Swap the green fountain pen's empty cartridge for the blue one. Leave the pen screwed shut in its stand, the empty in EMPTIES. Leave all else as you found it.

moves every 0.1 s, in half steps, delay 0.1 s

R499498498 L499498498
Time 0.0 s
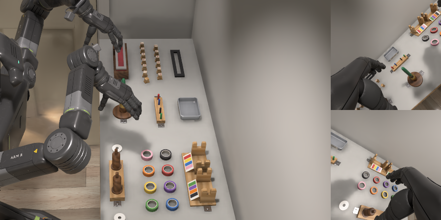C543 R482778542500600500600500491096t515488623i521606624m504606625r487607622l472604602e453747466 L463770613500600500400500509096t515512623i521394624m504394625r487393622l472396602e396764666

B500504504
B500515515
B501529529
B501540539
B500545543
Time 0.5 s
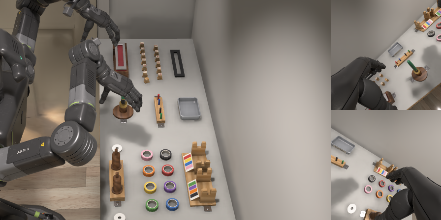C543 R483778559500600500600500498096t515488623i521606624m504606625r487607622l472604602e459747484 L458769629500600500400500502096t515512623i521394624m504394625r487393622l472396602e387765678

B500541540
B500532531
B500518518
hold
hold
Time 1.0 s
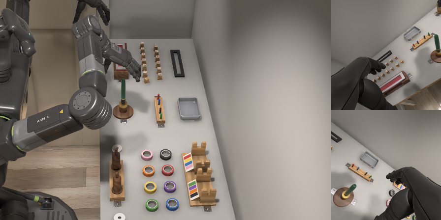C543 R480778585500600499600500508096t515488623i521606624m504606625r487607622l472604602e465747505 L449770652500600500400500492096t515512623i521394624m504394625r487393622l472396602e374763692

hold
hold
hold
hold
hold
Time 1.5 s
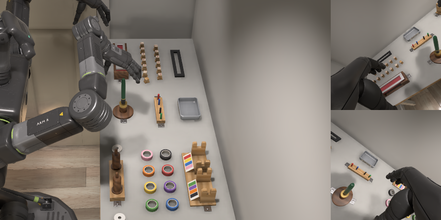C543 R480778585500600500600500507096t515488623i521606624m504606625r487607622l472604602e464747505 L449770652500600499400500493096t515512623i521394624m504394625r487393622l472396602e375764692

hold
hold
hold
hold
hold
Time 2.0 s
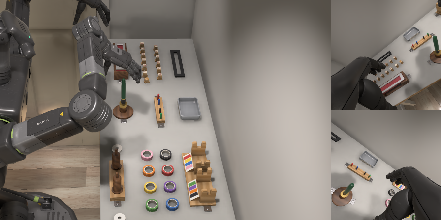C543 R481778584500600500600500507096t515488623i521606624m504606625r487607622l472604602e464747505 L449770651500600500400500493096t515512623i521394624m504394625r487393622l472396602e375764692

L498498499
L497500501498500499500
L498502504497502501500e496512503
L499502506496502500500e492512503
L500502509496502500500e492514503
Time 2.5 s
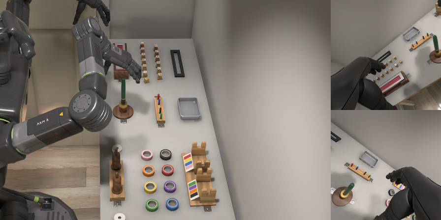C543 R481778584500600500600500507096t515488623i521606624m504606625r487607622l472604602e464747505 L449770653500600498400499493096t515512623i521394624m504394625r487393622l472396602e374766692

L500506509496504500500e496520505
L500510509494506499500e497528505
L502508510494506499500e497526505
L503510508494508499500e502528505
L506510507494508499500e502526505
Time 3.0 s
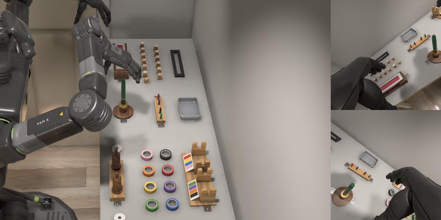C543 R481778584500600500600500507096t515488623i521606624m504606625r487607622l472604602e464747505 L450773655500600492400500499096t515512623i521394624m504394625r487393622l472396602e373772693

L507512503492510498500e506530505
L510512502492512498500e511530505
L512512499494514499500e517530506
L516512494494516499500e517526506
L518512491495516497500e519524507
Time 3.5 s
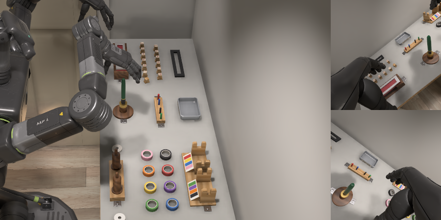C543 R481778584500600500600500507096t515488623i521606624m504606625r487607622l472604602e464747505 L453777656499599485401501510096t515512623i521394624m504394625r487393622l472396602e376779695

L519510489496518498500e521520503
L520508485497520496500e523512502
L521508483499520497500e523510502
L522506482499520497500e526508501
Re497496501 L523502480502520496500e526500501
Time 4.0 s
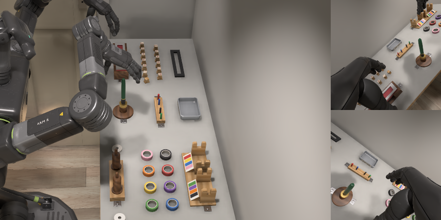C543 R481778584500600500600500507096t515488623i521606624m504606625r487607622l472604602e464746505 L458780653499599483404503527096t515512623i521394624m504394625r487393622l472396602e384783695

Re497498501 L522502477504518497500e525494499
Re497500501 L520498476505518498500e525490499
L519498478505518498500e525492499
Re496498503 L518498480506516496500e521488499
L516498481508516497500e518486495
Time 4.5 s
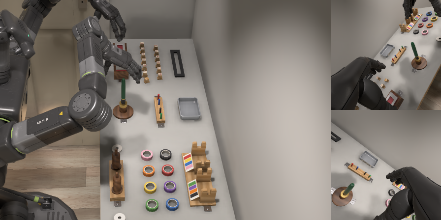C543 R481778584500600500600500507096t515488623i521606624m504606625r487607622l472604602e464746505 L464781648498599487410504543096t515512623i521394624m504394625r487393622l472396602e391781695

Re502506505 L512494484508514497500e515482496
L512494484508512497500e511482496
L510494487508510497500e509482495
L510494489507510499500e511482496
L506494492507508499500e506484496
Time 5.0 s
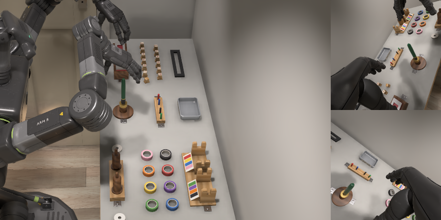C543 R481778584500600500600500507096t515488623i521606624m504606625r487607622l472604602e464746505 L468780645499600495415502553096t515512623i521394624m504394625r487393622l472396602e395776694

L505494494507506499500e501486498
L505494494505504498500e504486497
L503496495505504498500e503494499
L500498496
L499498497503502499500
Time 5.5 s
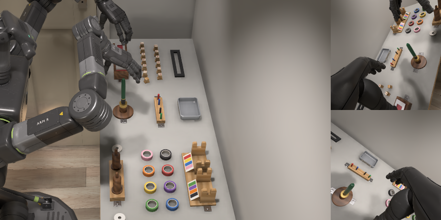C543 R481778584500600500600500507096t515488623i521606624m504606625r487607622l472604602e464746505 L469779644500600500418500557096t515512623i521394624m504394625r487393622l472396602e396773694

hold
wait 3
L497496496
L495494496
hold
hold
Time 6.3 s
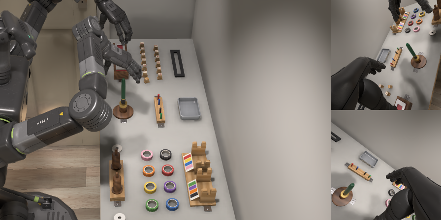C543 R481778584500600500600500507096t515488623i521606624m504606625r487607622l472604602e464746505 L469779644500600500418500557096t515512623i521394624m504394625r487393622l472396602e396773694

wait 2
Ri499500500m500490500r500497501
Ri497500500m500466493r500476499l501488505
Ri495500500m501445471r501442481l504457504
Ri495500500m502449457r502439455l507437481
Rm502471460r503460449l506449455
Rm501491478l503476457
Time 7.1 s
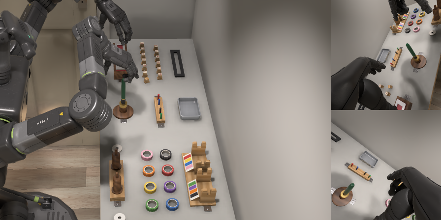C543 R481778584500600500600500507074t515488623i516605624m505548592r489544593l477550598e464746505 L469779644500600500418500557096t515512623i521394624m504394625r487393622l472396602e396773694

Rm501497491
Rm500500495l500500494
Rm500500496r500500496l500500496
hold
Rr500500498l501500498
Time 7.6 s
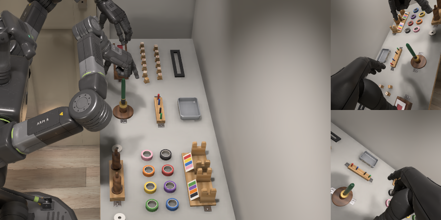C543 R481778584500600500600500507072t515488623i515605624m506544575r490540568l478538561e464746505 L469779644500600500418500557096t515512623i521394624m504394625r487393622l472396602e396773694

Rr500500499l501500499 Li499500500m500504500
Li498500500m500524497r500516501l500505502
Li496500500m501551480r500543492l502529507
Li495500500m502556456r502563465l506558492
Lm502536456r503550448l507560464
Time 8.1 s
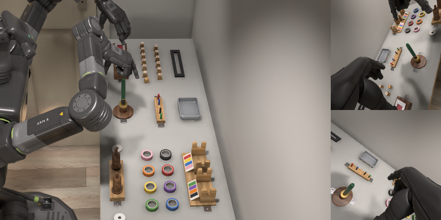C543 R481778584500600500600500507072t515488623i515605624m506544574r490540566l479539560e464746505 L469779644500600500418500557079t515512623i517394624m505443607r488436613l473425609e396773694

Lm501514471r503524456l505536455
Ll501509465
Lm500501495l500500487
Lr500500496l501500495
Ll501500497
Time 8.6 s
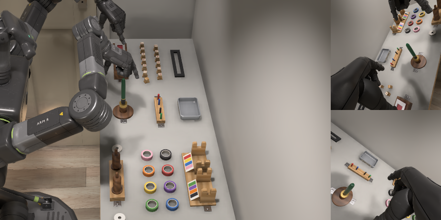C543 R481778584500600500600500507072t515488623i515605624m506544574r490540566l479539560e464746505 L469779644500600500418500557071t515512623i515396624m506456575r491460569l479462562e396773694

hold
hold
hold
R495520502500508500500t500504501i500491502e496494509 L507500470500526500500t500496501i500504501
R491544505503518499500t500509502i500485502e492488512 L516504443500554500500t500491501i500509501e541478488
R491556505519530498500t500511501i500484497e489482499 L520506434500578500500t500489501i500512500e557474483
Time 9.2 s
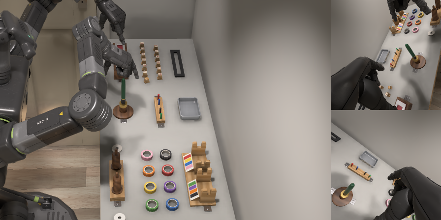C543 R480781585500600500600500504068t515490624i515601625m506544574r490540566l479539560e464745506 L470779640500600500426500567067t515510624i515400625m506456575r491460566l479461560e401771692

R490554502537540497500t500512500i500488493e498496486 L518502442500592500500t500487500e570476478
R489550499547542493500t500510496i500490486 L516502448500598500500t500488500i500503498e583480468
R489548499551538491500t500510491i501489486 L514502451500600500500t500487500i500505499e589482460
R489544499553534485500t500513483i501490489 L512504455500600500500t500486500i500511500e590488454
R489546499555532482500i501490495 L511502457500600500500t500488500i500513500e593488444
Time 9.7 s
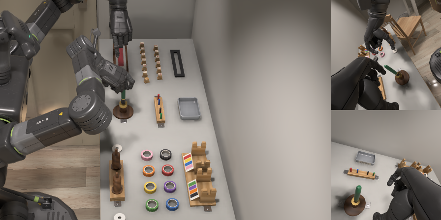C543 R478795587511594533596500471038t516508619i516578610m506544574r490540566l479539560e466749501 L475781626500600500500500600042t515491624i515412625m506456575r491460566l479461560e422766683

R493546501555528477500t501511490i501491499 L511502457500600500500t500490500i500512500e592490435
R494546504554522475500t501510496i501495500 L511502457500598500500t500491500i500512500e590490427
R493540506549514476500t500504500i500499500 L510502460500586500500t500492500i500510500e569486433
R496534505542508480500t500503499i501496498m500500498r500500499l500501499 L507502466500572500500t500497500i500505500e537452440
R497530505538506480500i500499500m500500499r500501500l500501500 L506500469500564500500t500498500i500503500e512410437
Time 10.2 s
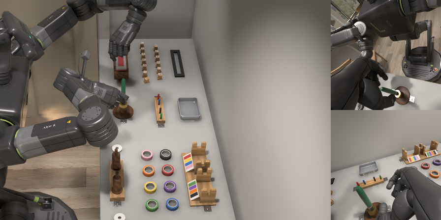C543 R478806590536565567588499453020t516522607i517569608m506544574r490540566l479539560e470760502 L479782616499600500575501566018t515476624i516431625m506456575r491460566l479461560e441760666

R497534505535502481500t501502499m500500501 L506502468501564498500t500501500e500386420
R500536509535498481500i500499501m500500501 L508504464499564497500t500494499i500507499m500500498r500499498l500499499e494382400
R504542511535496481500t501505499i501495498m500500499r500500498l500500498e505526527 L511508463500566500500t500498500i499501500m500500499r499500500l500499500e493392379
R505542513530494483500t500503500i499500500m500501500r500499500l500499500e484460563 L514512460500564500500t500494499i500506499r500500499l500500499e500422378
R504538515521494488500i500502500m500500501e465416594 L513520458500560500500t500501500i500498500m500500501r500500501l500500501e509458396
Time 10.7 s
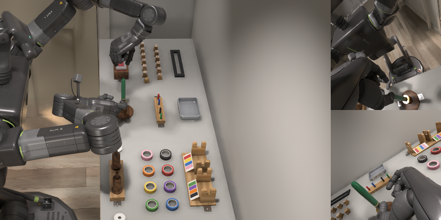C543 R479815593544534583588500453014t517525606i518565607m506544573r490541565l479540559e472766511 L481783607499600500599501514013t515473624i515435625m506456573r490460566l479461559e441733640

R505526509511498494500t500500501m500500501e467434575 L507518470500540500500i500498500e510486436
Re482470534 L501508487
hold
hold
hold
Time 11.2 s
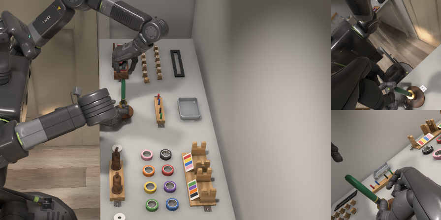C543 R480819595544526586589500455015t517526606i518568608m506544574r490540566l479539560e467757521 L483787602499600500600501491014t515474624i515433625m506456574r490460566l479461560e442731632

hold
hold
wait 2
R496496498
hold
hold
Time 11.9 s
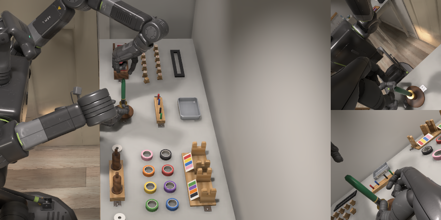C543 R480819595544526586589500454015t517526606i518568608m506544574r490540566l479539560e467757521 L483787602499600500600501491014t515474624i515433625m506456574r490460566l479461560e442731632

hold
L496526500e509518518
L493552501e521536534
L495562502e523544540
L498554499e519538529
L497542496e514532522
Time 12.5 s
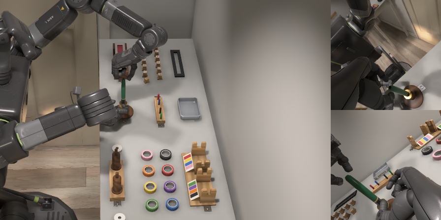C543 R480819595544526586589500454015t517526606i518568608m506544574r490540566l479539560e467757521 L482797603499600500600501491014t515474624i515433625m506456574r490460566l479461560e446738639

L497530496e513526515
L499514497
hold
R499498497 L496498498
Lt500498500i500501500
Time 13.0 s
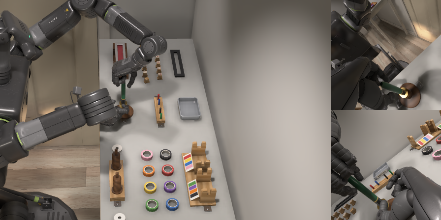C543 R480819595544526586589500455015t517526606i518568608m506544574r490540566l479539560e467757521 L482803603499600500600501491014t515474624i515433625m506456574r490460566l479461560e448741641

Lt500496500i500504500
hold
Lt500497500i500504500
Lt500497500i500504500
Li500504500
Lt500497500i500504500
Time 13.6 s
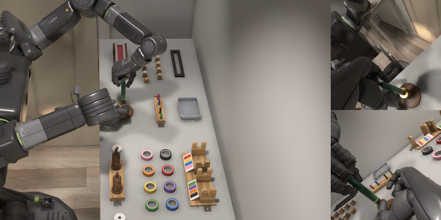C543 R480819595544526586589500455015t517526606i518568608m506544574r490540566l479539560e467757521 L482803603499600500600501491007t515469624i516438625m506456574r490460566l479461560e447741641

Lt500497500i500504500
Lt500501500i500501500
Lt501490497i502511496m500500499r500500498l500500499
Lt502478492i504521491m500500497r500500497l500500497
Lt503470487i505527486l501500497
Lm500500497r500500497
